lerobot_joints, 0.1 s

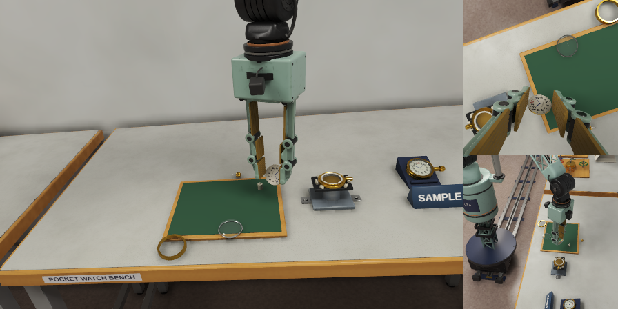R joints -55 47 86 -1 49 -8, 535 703 103, -1 -5 -100, -89 45 -1, 45. Torso joints 156. Camera 515 73 489, -9 87 -48, 99 5 -9
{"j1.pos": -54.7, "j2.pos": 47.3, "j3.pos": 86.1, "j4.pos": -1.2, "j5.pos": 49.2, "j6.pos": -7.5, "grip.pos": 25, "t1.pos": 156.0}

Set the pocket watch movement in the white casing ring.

{"j1.pos": -56.4, "j2.pos": 47.5, "j3.pos": 85.6, "j4.pos": -10.2, "j5.pos": 48.5, "j6.pos": -21.2, "grip.pos": 24, "t1.pos": 156.0}
